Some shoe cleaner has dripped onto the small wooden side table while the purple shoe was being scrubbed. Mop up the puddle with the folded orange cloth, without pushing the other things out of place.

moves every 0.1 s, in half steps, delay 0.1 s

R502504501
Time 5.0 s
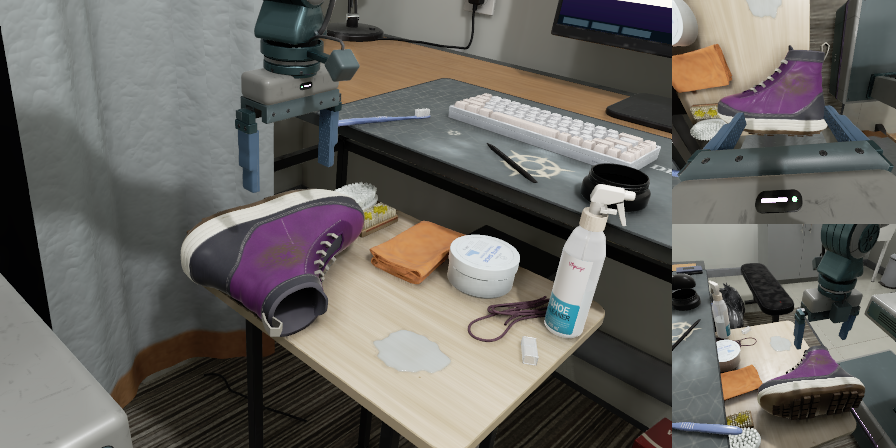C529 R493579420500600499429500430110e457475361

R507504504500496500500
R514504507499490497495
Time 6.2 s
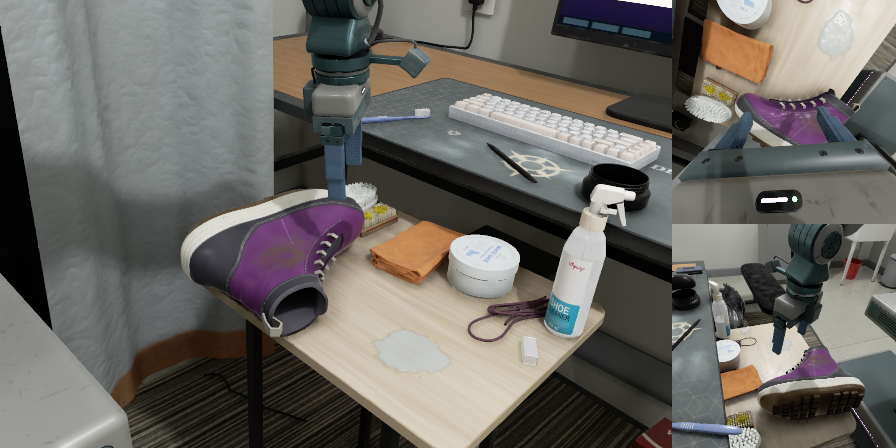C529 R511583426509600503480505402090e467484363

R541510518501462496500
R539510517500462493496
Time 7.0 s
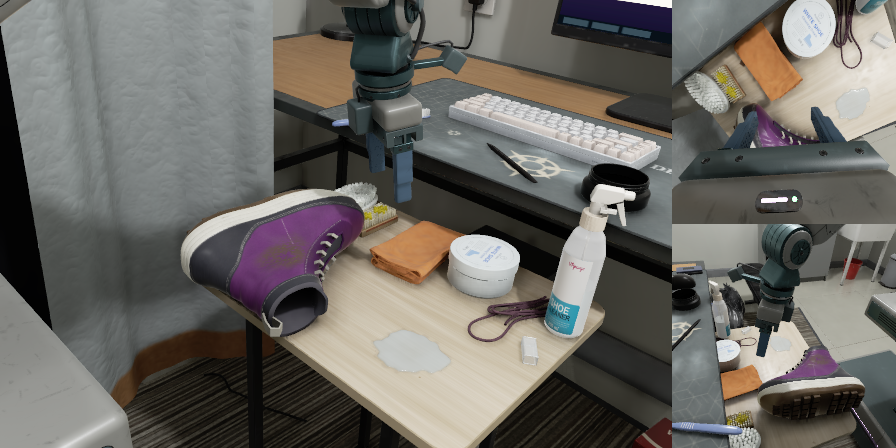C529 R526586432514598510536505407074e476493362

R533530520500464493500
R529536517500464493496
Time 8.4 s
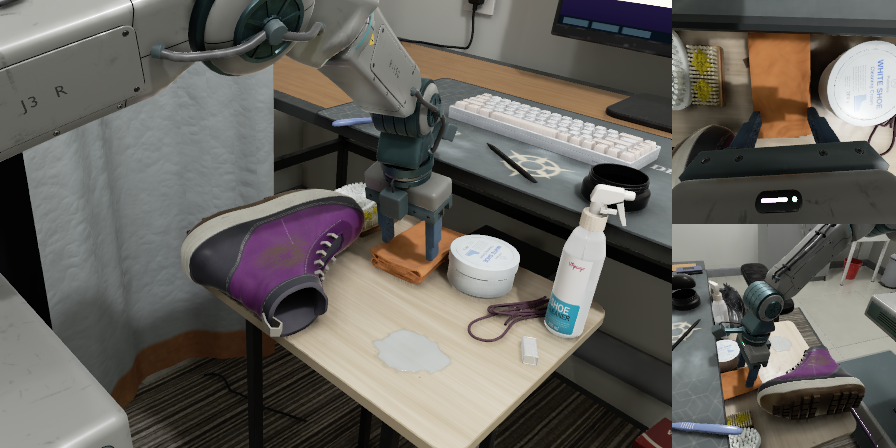C529 R535615440515597519579500438064e488519366

R502504504
hold
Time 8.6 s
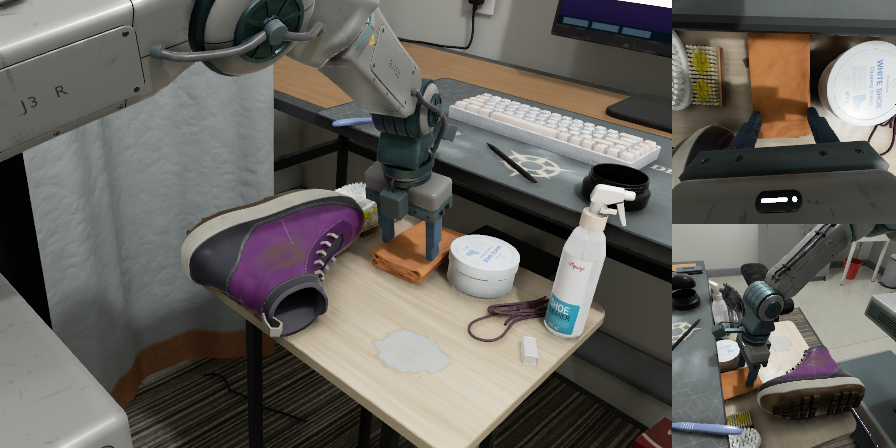C529 R535615440515597519579500438064e488519366

R504506505
R503512509
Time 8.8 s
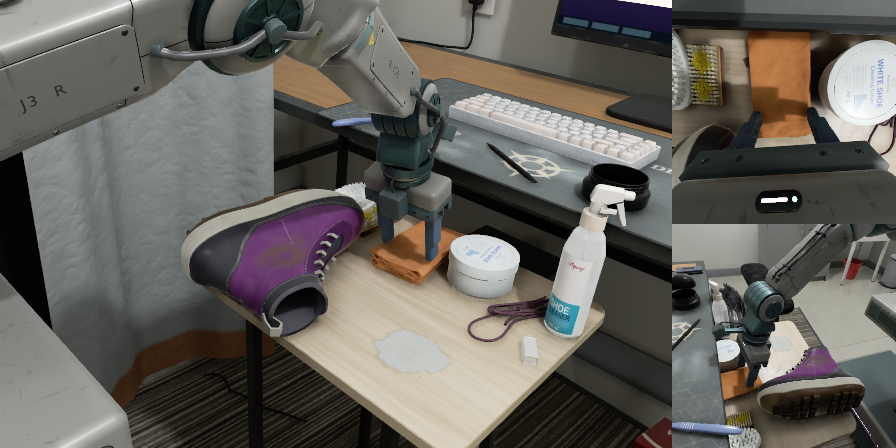C529 R535615440515597519579500438064e488519366

R502520511
R502522511
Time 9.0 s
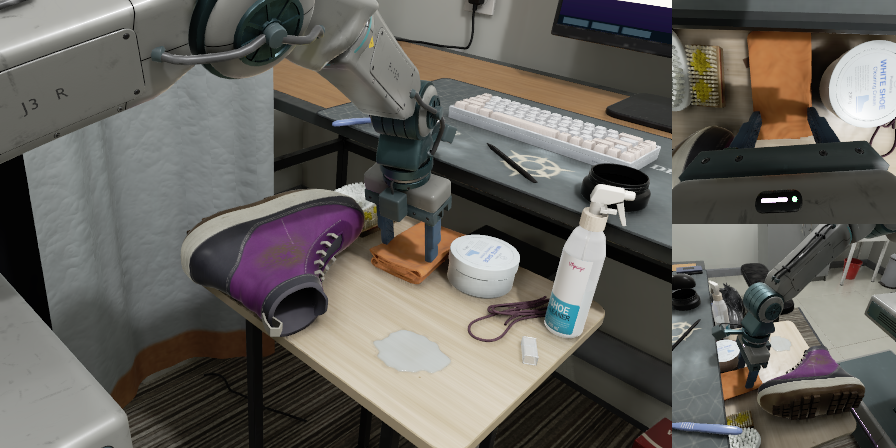C529 R535616441515597519579500438064e488520367

R506518509
R506514509
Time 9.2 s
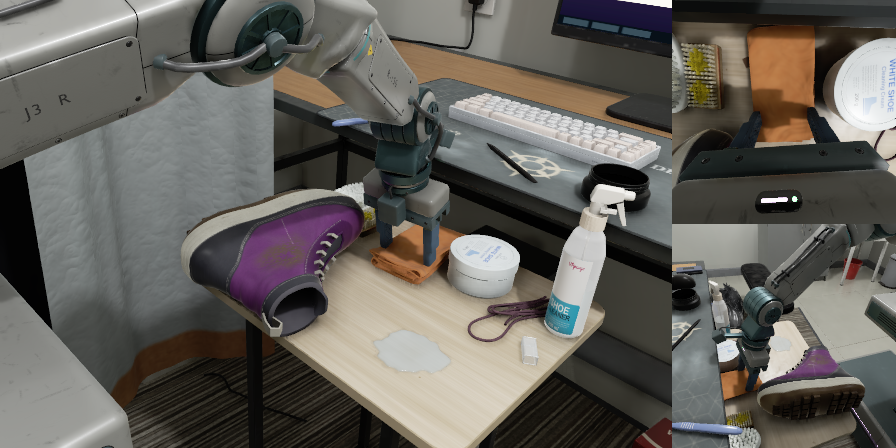C529 R535618441515597519579500438064e488521367

R504512508
hold
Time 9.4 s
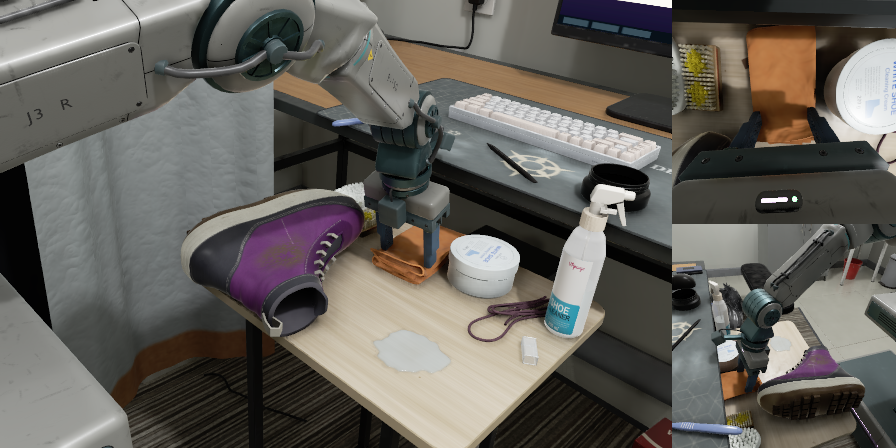C529 R535619442515597519579500438064e488523368

R504506505
R504508505
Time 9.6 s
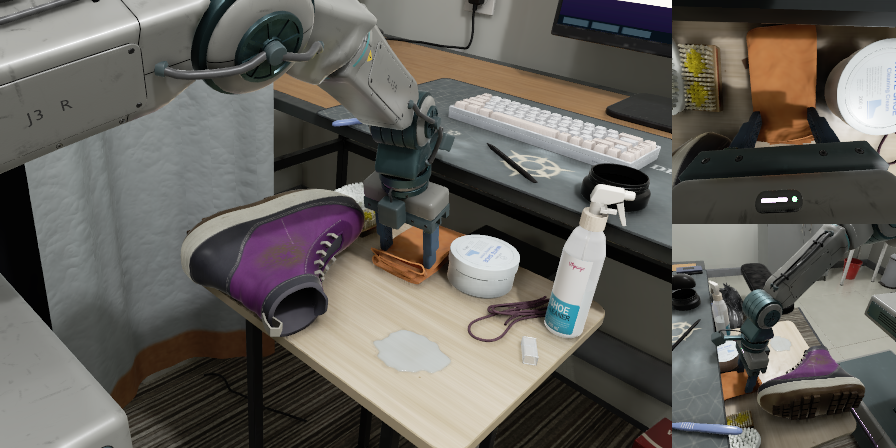C529 R535619442515597519579500438064e488523368

hold
hold
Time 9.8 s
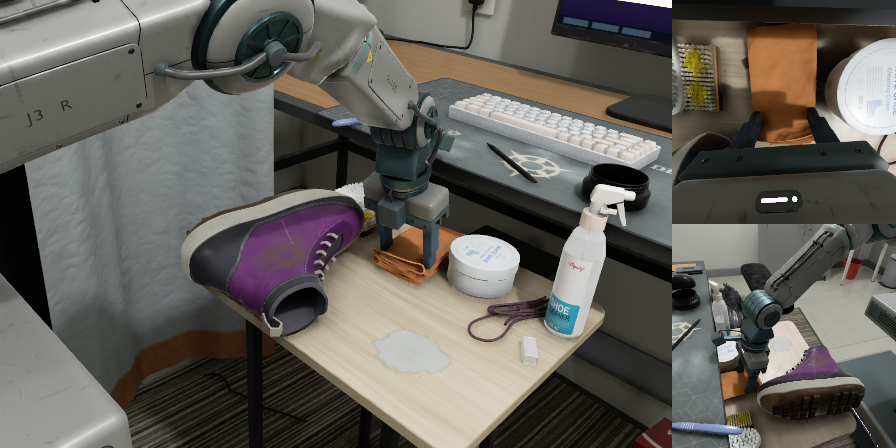C529 R535620442515597519579500438064e488523368

hold
R504508505
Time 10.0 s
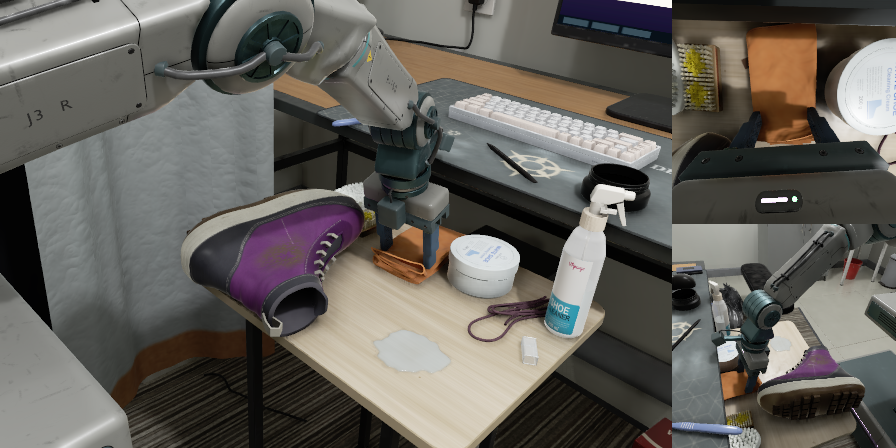C529 R535620442515597519579500438064e488523368

hold
R506510506
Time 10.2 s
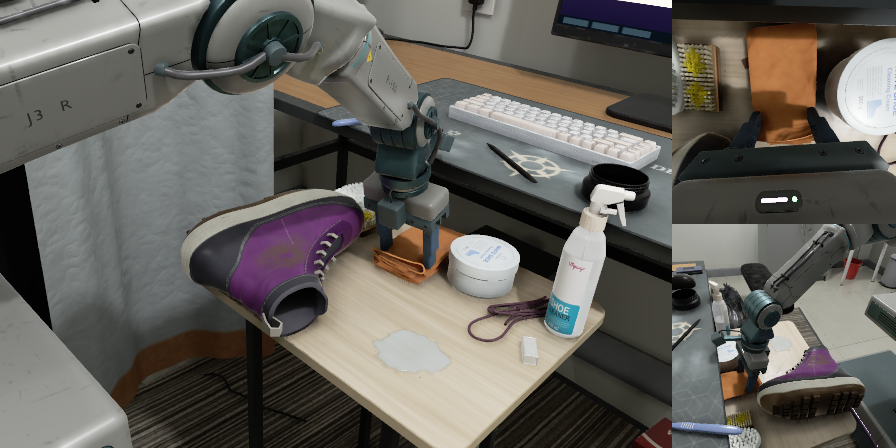C529 R535620442515597519579500438064e488523368

hold
R504508505
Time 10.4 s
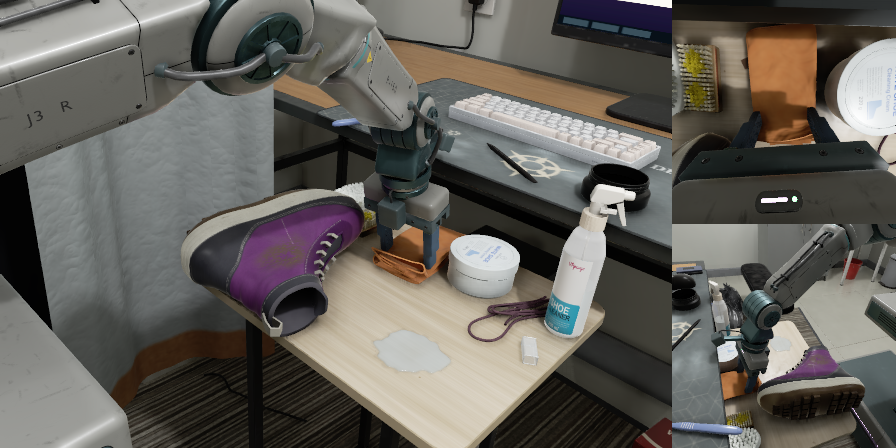C529 R535620442515597519579500438063e488523368

hold
hold
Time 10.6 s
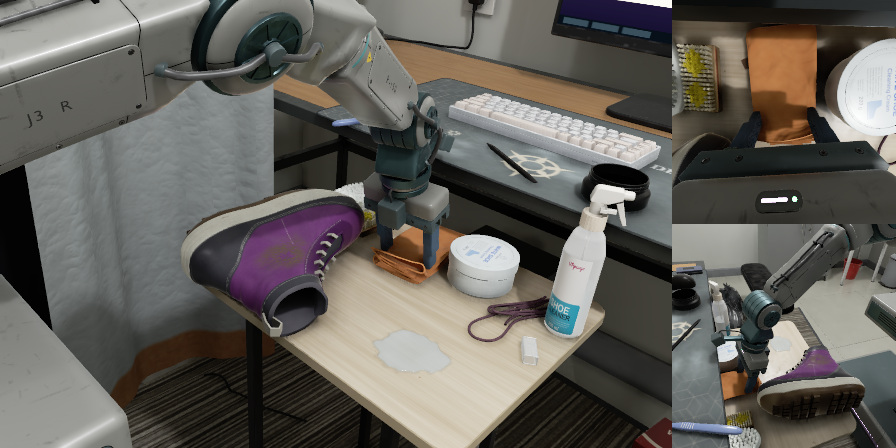C529 R535620442515597519579500438064e487523368

R504508505502500501490
R504510505502500501490
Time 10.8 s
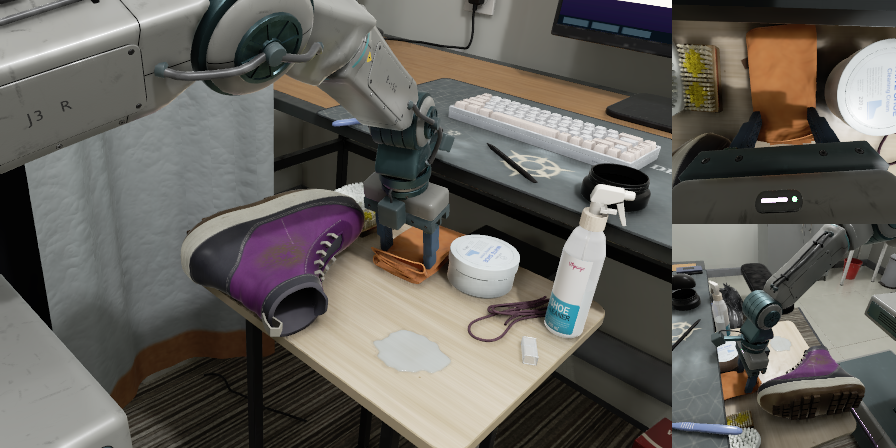C529 R535620442515597519579500438064e487523368

R504510505499500502490
hold
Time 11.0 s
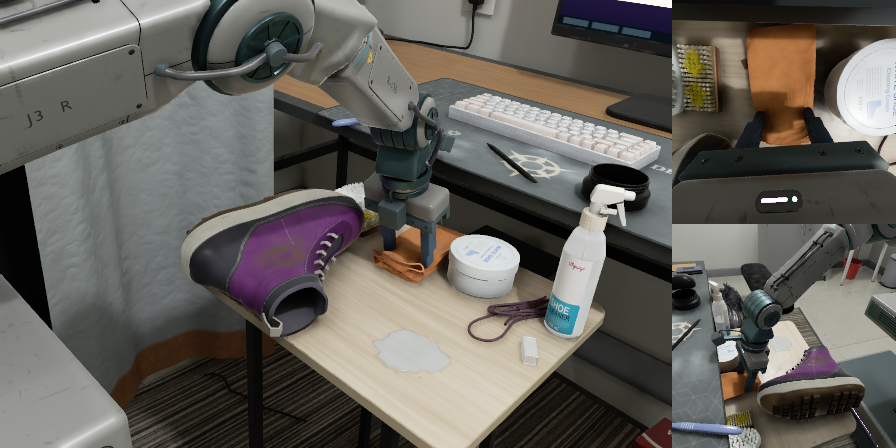C529 R536620442516597519578500438050e488523368

R503510507500500500490
R504510505502500501490
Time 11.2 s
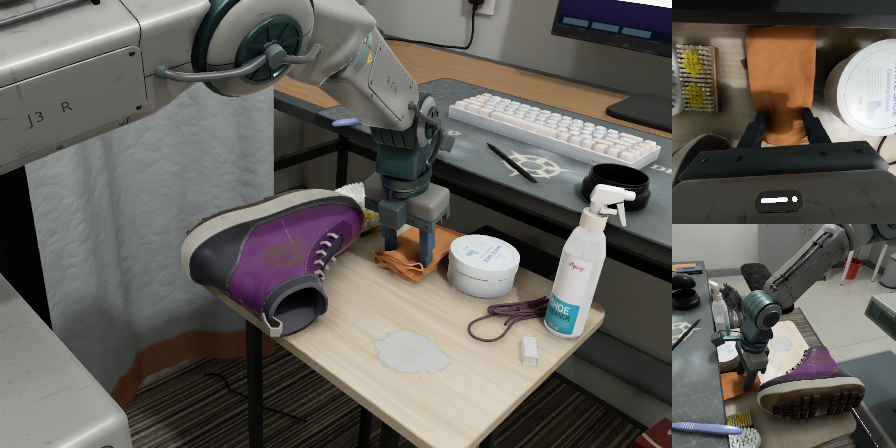C529 R536620442515597519578499438040e487524368

R502510504502500501495
hold
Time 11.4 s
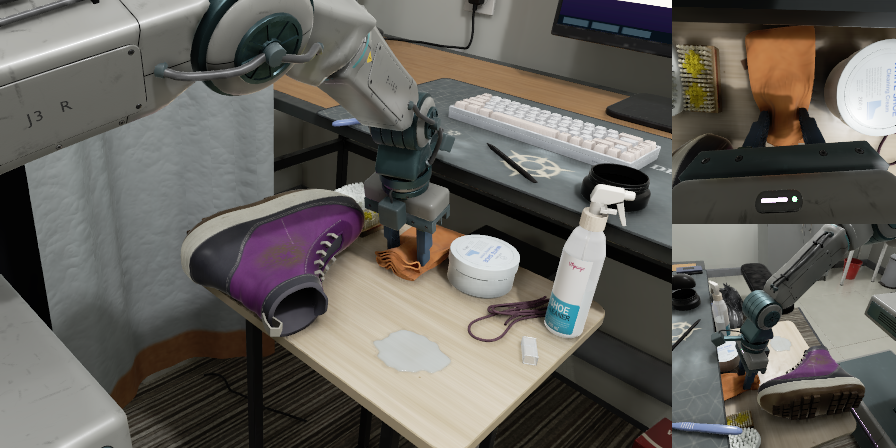C529 R536620442516597519578500438039e488523368

hold
hold
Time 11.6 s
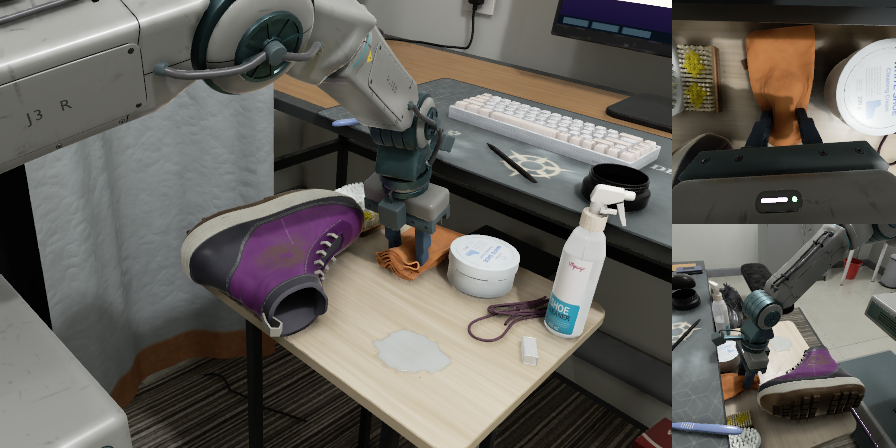C529 R536620442516597520578500438036e488523368

R503510507499500502490
R503510507499500502490
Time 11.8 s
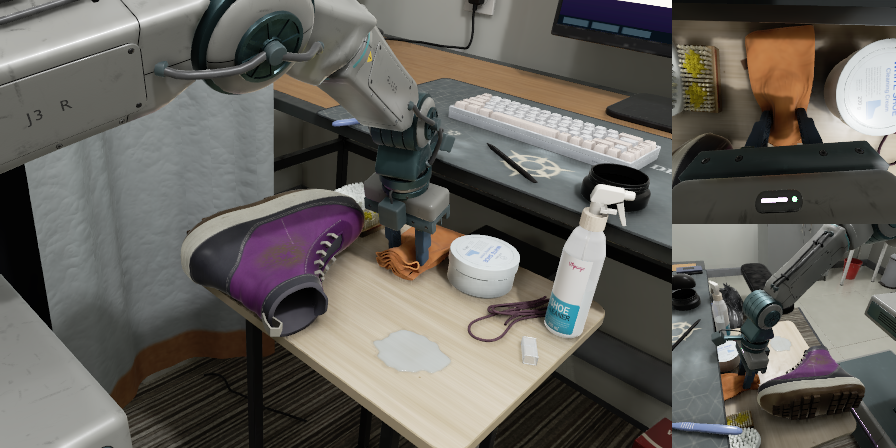C529 R536620442516597520578500438028e488523368

R504512505499498502494
R502510504
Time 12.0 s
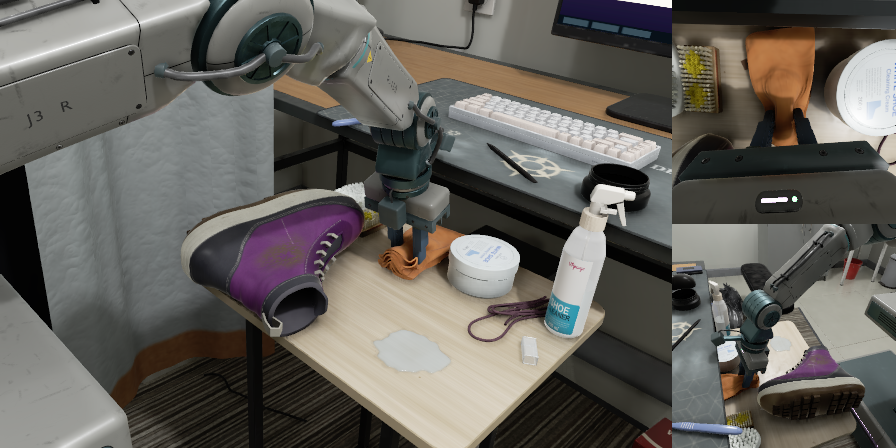C529 R536620442516597519578500438023e487523368

R502512504500500500490
R502512504500500500490
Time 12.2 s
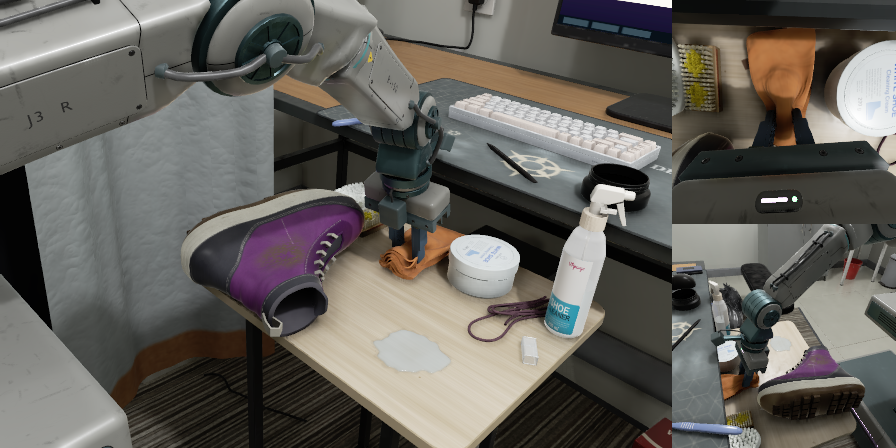C529 R535619442515597519579500438018e488523368

R502512504499500502491
R502510504499500502491
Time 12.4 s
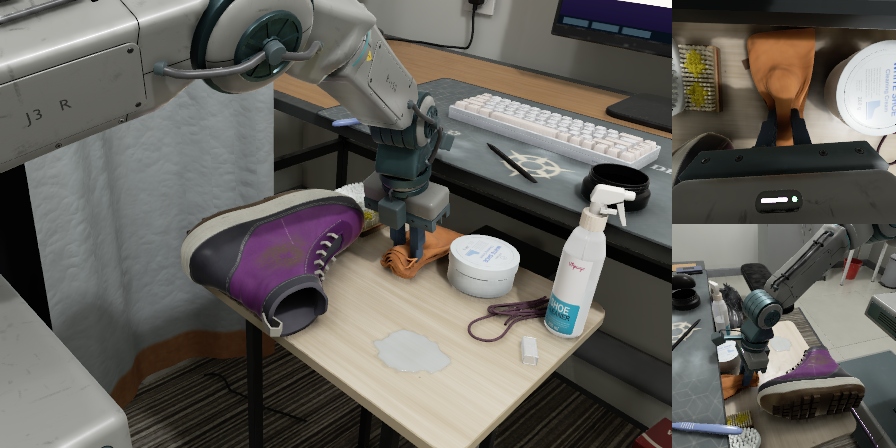C529 R535619442516597519579500438018e487523368

R504512505499500502492
R504512505500500500492
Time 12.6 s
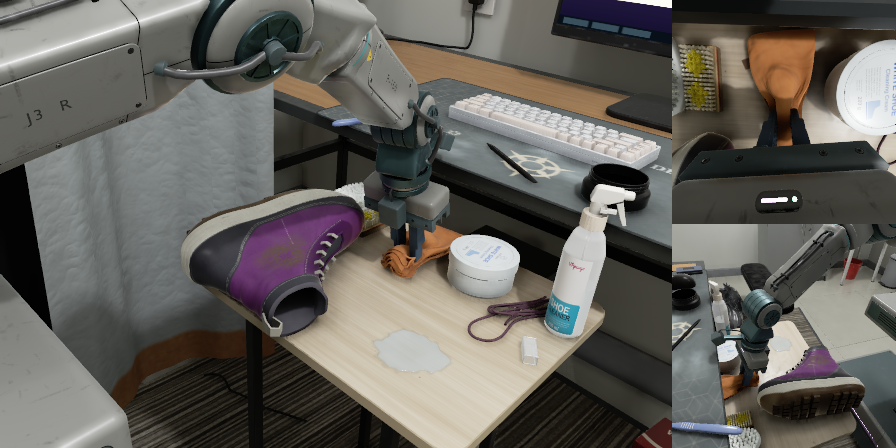C529 R535619442515597519579500438016e488523368

R502510504500500500492
hold
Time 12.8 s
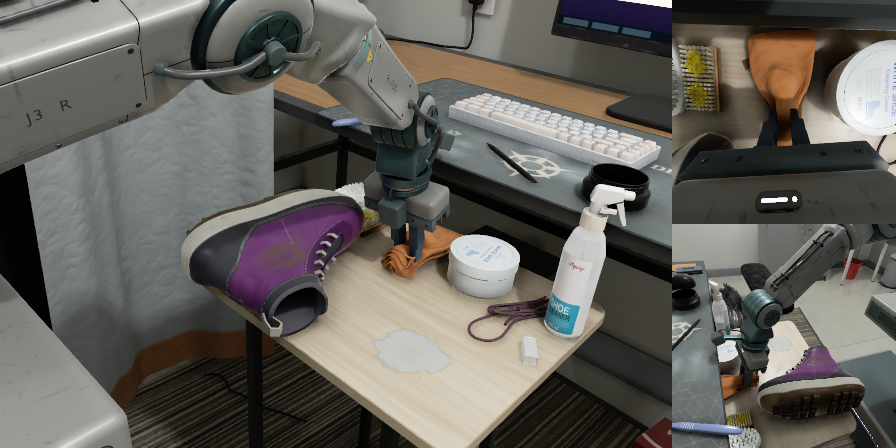C529 R535619442516597519579500438015e487523368

R504512505
hold
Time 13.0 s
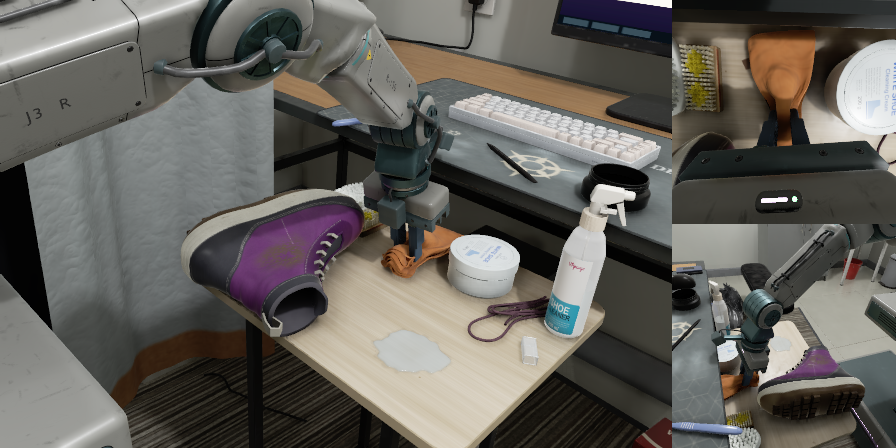C529 R535619442516597519579500438015e487523368

hold
R499486497499500502500
